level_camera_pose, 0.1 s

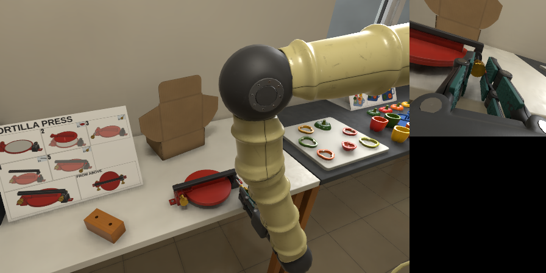R 144 579 559, -38 -1 92, 92 0 38, 22. Base. Camera 621, 0 53 85, 100 0 0
R536645390462499592592500538022 B500500500

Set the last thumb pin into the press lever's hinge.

R535645391462499592592500538013
